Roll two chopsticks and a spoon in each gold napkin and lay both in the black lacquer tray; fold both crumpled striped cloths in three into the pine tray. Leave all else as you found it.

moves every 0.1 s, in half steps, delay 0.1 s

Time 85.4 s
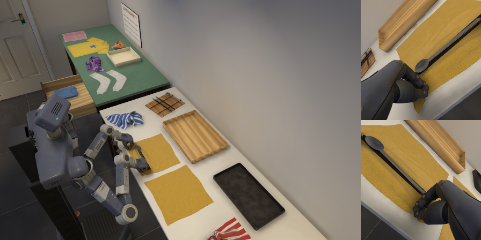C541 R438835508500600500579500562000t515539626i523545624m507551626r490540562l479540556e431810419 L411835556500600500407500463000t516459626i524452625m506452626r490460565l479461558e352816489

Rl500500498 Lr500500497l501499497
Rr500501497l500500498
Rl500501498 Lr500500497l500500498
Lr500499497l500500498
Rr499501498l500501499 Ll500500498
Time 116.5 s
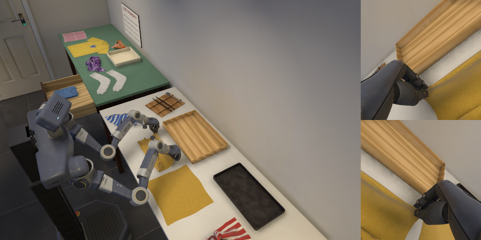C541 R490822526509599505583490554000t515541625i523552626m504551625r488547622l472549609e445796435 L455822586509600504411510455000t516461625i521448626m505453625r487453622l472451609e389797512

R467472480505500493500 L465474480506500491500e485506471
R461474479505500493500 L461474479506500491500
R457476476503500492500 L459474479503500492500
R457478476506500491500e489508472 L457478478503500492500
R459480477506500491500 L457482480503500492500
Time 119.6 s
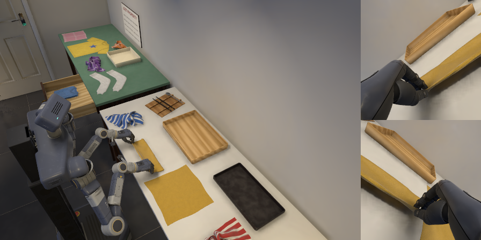C541 R451827503529594519579466551000t515541625i523552626m504551625r488547622l472549609e415817406 L415827563531594516416534457000t516461625i521448626m505453625r487453622l472451609e339820488

R480520488492500513500 L479520490494500513500
R482518489492500511500 L481518491494500511500
R483516491494500509500 L481516491494500511500
R487512494495500507500 L485512493497500508500
R490508496 L490508498497500504500
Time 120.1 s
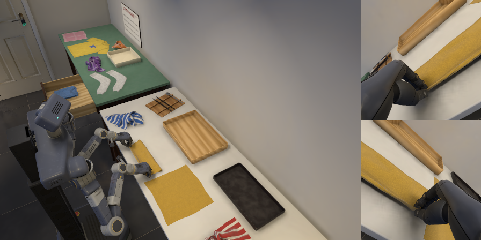C541 R446832500519597512582477553000t515542625i523552626m504551625r488547622l472549609e414817406 L410832560520597510413523455000t516461625i521448626m505453625r487453622l472451609e339819486

R494502499498500502500
L498500500500500502500
Lm500510495
hold
hold
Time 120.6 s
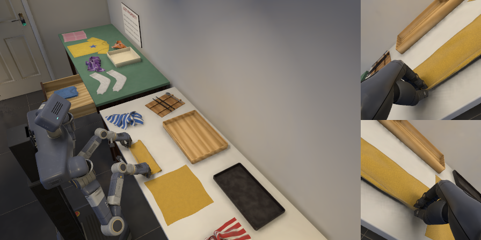C541 R445833500517598511582479553000t515542625i523552626m504551625r488547622l472549609e414817407 L410833560518598510413521455000t516460625i521448626m504454624r487453622l472451609e339818486

hold
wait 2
R500502500499500504500t504535481i496478490m501490495 L498502502497500504500m502508496r500499500
R500502500497500506500t503522489i497489495m500499498r499508501l498507502 L498502502497500506500t502475488i499514494m501501498r500494501l499495501
R500504502495500507500t501495498i499510500m499516500r499520501l497520502 L500504502497500508500t500498497i500497499m500487501r499486501l499486501
R498502502495500507500t500474500i499522500m499521500r500529500l500528500 L498504502497500508500t498515499i499485500m498480500r500480500l500480500
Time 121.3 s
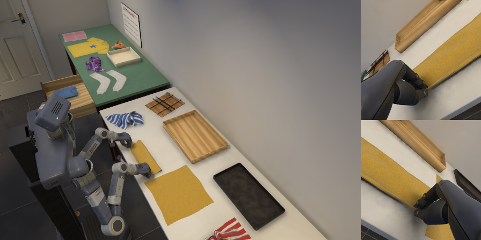C541 R445833500515598510582482554000t515542625i522553626m505552625r487548622l472551610e415817407 L410833560516598509413518455000t517459625i522447626m505453625r487452622l472450610e341818487

Rt500469501i499526499m500525500r500520499l501521499 L498500502497500504500t498519500i498486498m500482500r500486500l501485499
R498500500t500476501i500519499r501510499 Lt499518501i499485499m500487500r501491499l501493499
R498500500t500490500i500508499m500508500r501507499l502507499 Lt500507501i500494500m500495501r501495499l501495499
Rt500495500 L498500500m500498500
Rl501503499 Lt500499500
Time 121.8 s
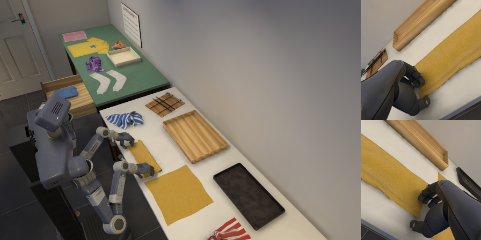C541 R446834500512599508583486554049t515516624i521579625m504579625r487576622l472579610e416817409 L410834560513599507412514455031t515477624i521430625m504431625r487432622l472430609e343818487

R498500502t500496500
R496494501498500502500 L498494500500500502500
R496486499497500504500 L498486500497500504500t500499500
R496474499497498506500t500501500e526490513 L496476499497500506500
R496468499495500505500e533486518 L494470499497500506500
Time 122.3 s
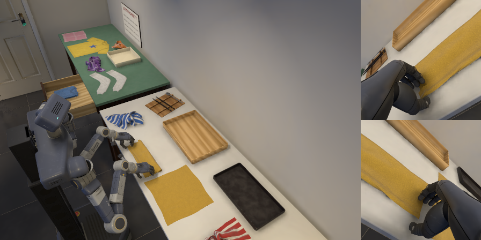C541 R445832500510599507583488554053t515512624i521579625m504580625r488580621l473582609e418817410 L410833560511599506412513455030t515476624i521430626m504431625r488430621l472428609e345818488

R496468499495500505500t500502500e533486522 L496468499497500506500
R496470501497500504500 L496470501497500506500
R495476505500500502500 L497474506497500506500
R494482511 L496478510497502504500
R490484521500502498500 L495480517
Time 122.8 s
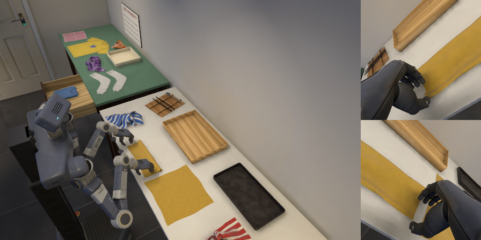C541 R445825500506600504583493555051t515514624i521579625m504580625r488580621l473582609e425814415 L409825560506600503411507454030t515475624i521430626m504430625r488430621l472428609e356814489

R487484530 L493480527498504502500e551482521
R485484538503502496500 L494480535497504504500e562478529
R484486544503502494500 L493480539499504504500e561480537
R481486550503502496500 L493480543500506502500
R481486552503502496500 L492480545498506502500
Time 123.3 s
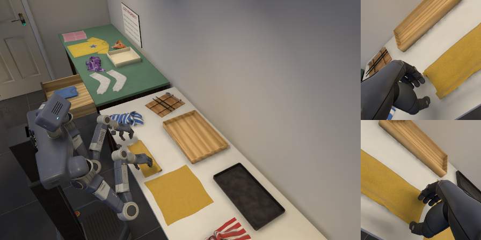C541 R442821508509599505584490553051t515514624i521579625m504580625r488580621l473582609e432812426 L408820568503600502410503457030t515475624i521430626m504430625r488430621l472428609e370810496

R479488551503502494500 L492482545498506502500
R481490552503502494500e518484560 L490484545500506502500
R481490550503502496500e517484558 L491486543500506502500
R482490546503502496500e511486555 L493488539500506500500
R483492540503502496500 L494490535500504500500
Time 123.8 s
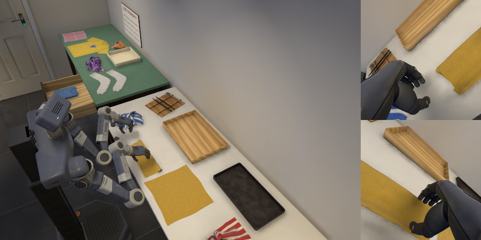C541 R438818522512599507585486551051t515514624i521579625m504580625r488580621l473582609e438809443 L406815580501600500407501463030t515475624i521430626m504430625r488430621l472428609e383805510

R488494533503502496500 L493490529500502500500
R492496523 L495492519500502502500
R494498513 L496494511
R495498505500500498500 L497498506
hold
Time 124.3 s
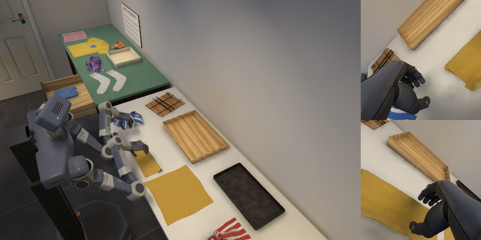C541 R435817530515599509585483550051t515514624i521579625m504580625r488580621l473582609e439807452 L405813587500600500406500465030t515475624i521430626m504430625r488430621l472428609e388802518

hold
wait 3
L500498498
hold
L498498498
hold
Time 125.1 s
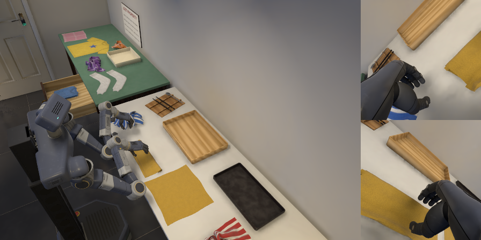C541 R435817530515598509585482550051t515514624i521579625m504580625r488580621l473582609e439807452 L405813587500600500406500465030t515475624i521430626m504430625r488430621l472428609e388802518

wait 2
Rt516509501i501511500m500504501
Rt541528494i502532495m500520502r499512501l499504500
Rt552550478i504546485m500543497r497535497l495515496
Rt536564461i505548474m501560482r496553484l491526489
Rt497566455m501545481r496545480l490531481
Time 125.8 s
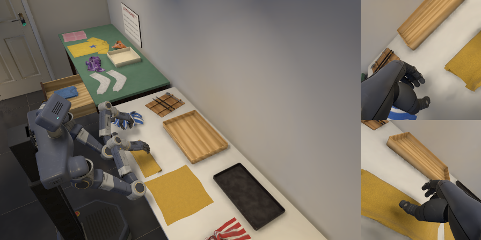C541 R435817530515598509585482550052t565549613i524619616m504613626r486605621l469592607e439807452 L405813587500600500406500465030t515475624i521430626m504430625r488430621l472428609e388802518

Rt485544468i502515487m501523485r498523486l493523484
Rt487519486i501506494m500510491r499510491
Rt494505497i500503497m500508492r499507493l499506494
Rl499502497
R498502500t498501500l499502497
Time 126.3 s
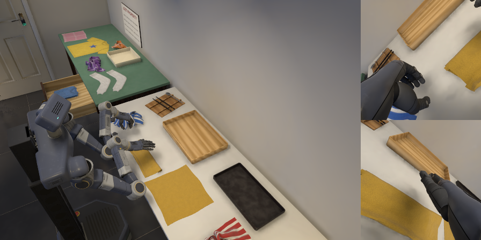C541 R435817530515598509585482550030t557603574i527643597m504652603r483644599l461621587e439807452 L405813587500600500406500465030t515475624i521430626m504430625r488430621l472428609e388802518

R496508499503500496500
R494514499505500493500
R494520501506500491500
R494524501506500491500
R492528501506500489500t501500500
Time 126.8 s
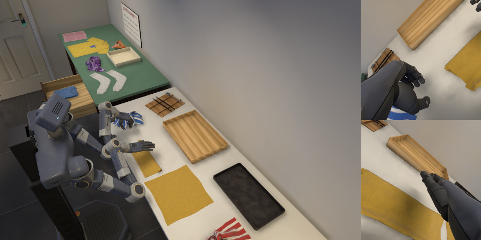C541 R434820531521597512584476549030t556604574i527643597m504654602r482645598l460623585e437809450 L405813587500600500406500465030t515475624i521430626m504430625r488430621l472428609e388802518

R494518501
R496506499503500496500e501498496
R498500500t499500500
hold
Rt499500500
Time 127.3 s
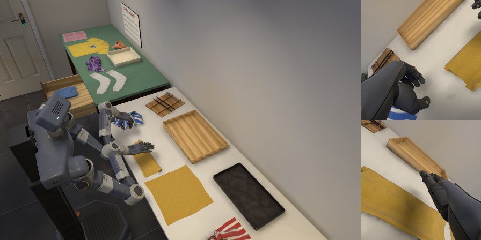C541 R434824531525596515583471548031t557603574i527643597m504654602r482645598l460623585e436811448 L405813587500600500406500465030t515475624i521430626m504430625r488430621l472428609e388802518

hold
hold
Rt499501500 L500496502500500498500
Rt501500500 L501490506503500496500
Rt501500500 L504482511505498495500
Rt500500501 L509472518508496491500e501504518
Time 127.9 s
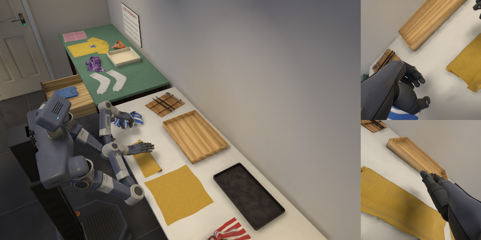C541 R434824531525596515583471548030t556604574i527643597m504654602r482645598l460623585e436811448 L406812588501600502406502465030t515475624i521430626m504430625r488430621l472428609e388802519

Rt499500500 L512462524508496487500e501508529
L513454529511496484500e500508535
L515444531513496482500e502508537
L515436531516496480500e499510542
L515428529518496479500e496510548
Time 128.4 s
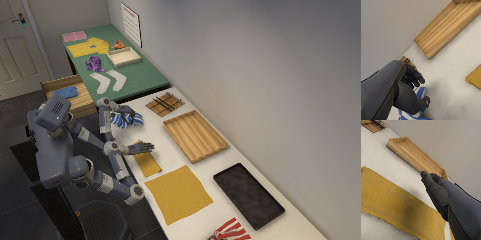C541 R434824531525596515583471548030t555604574i527643597m504654602r482645598l460623585e436811448 L410799596514598512409518462030t515475624i521430626m504430625r488430621l472428609e389803526

L516424527520498479500e493512552
L516422523520500479500e490512557
L518420515518502479500e488512561
L517422507518504479500e483514564
L516428499519506481500e476516567
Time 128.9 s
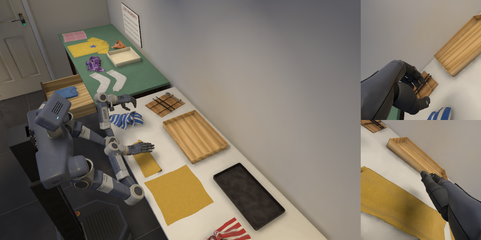C541 R434824531525596515583471548030t556604574i527643597m504654602r482645598l460623585e436810448 L416778602533590528415541467030t515475624i521430626m504430625r488430621l472428609e387805541

L518436489519510485500e470514568
L519446481516514489500e466512569
L521460473512516492500e460512568
L520476465509518497500e454512567
L519490463506518501500e450510565
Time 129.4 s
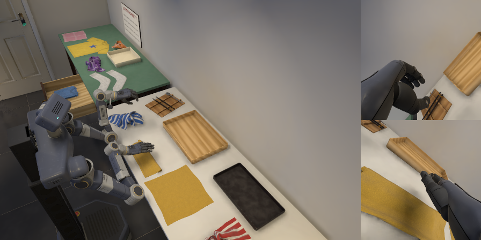C541 R434824531525596515583471548030t556604574i527643597m504654602r482645598l460623585e436811448 L422764598545581536417554484030t515475624i521430626m504430625r488430621l472428609e379809560

L516498466504516503500e448506564
L515504472503512505500e446500566
L512514478501510508500e442494565
L509528481496508511500e439492561
L505542483491508515500e436492554
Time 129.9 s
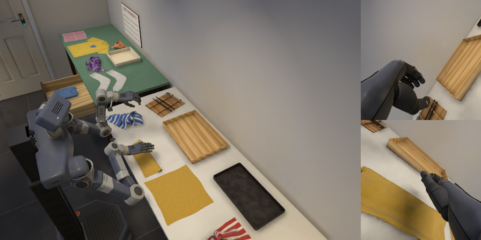C541 R434824531525596515583471548030t556604574i527643597m504654602r482645598l460623585e436811448 L427766591545583533413549495030t515475624i521430626m504430625r488430621l472428609e365809578

L498552486489506516500e433490549
L493556493489502518500e431488545
L489560502486498520500e432484541
L485560507486494520500e433480537
L480562511485492518500e434482531
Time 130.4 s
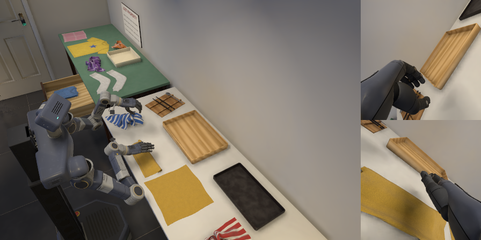C541 R434824531525596515583471548030t556604574i527643597m504654602r482645598l460623585e436810448 L425781589530593523406532492030t515475624i521430626m504430625r488430621l472428609e347806591

L476564512485490518500e435482525
L471564513484490520500e440482520
L469560513485488518500e445482515
L470556511485488516500e449484512
L470550509485490514500e456486509
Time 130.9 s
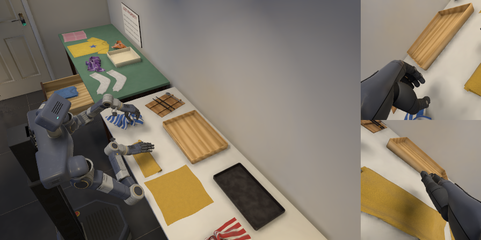C541 R434824531525596515583471548030t556604574i527643597m504654602r482645598l460623585e436810448 L418799592512599511403514479030t515475624i521430626m504430625r488430621l472428609e329801598

L470542507486490512500e462488506
L475536506488490510500e471490503
L479528503492492509500e477492502
L484520501495494507500e486494502
L490510500e491496503
